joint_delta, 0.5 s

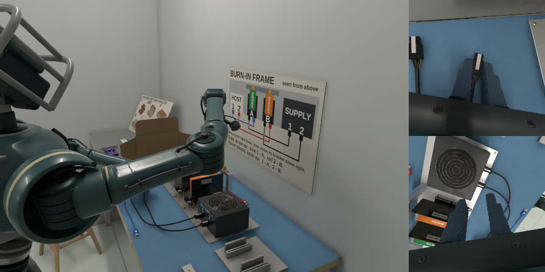R joints 99 24 -82 65 -88 105 117, 565 -163 289, -1 -1 -100, -97 -26 1, 26. L joints 61 34 -84 85 -152 88 108, 562 266 16, 41 48 -77, 77 -64 1, 14. Torso joints 421. Base. Camera -122 -772 669, 69 66 -31, 69 -72 0

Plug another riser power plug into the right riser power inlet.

R500500500499500500500500 L543521524582532556465486 B500500500
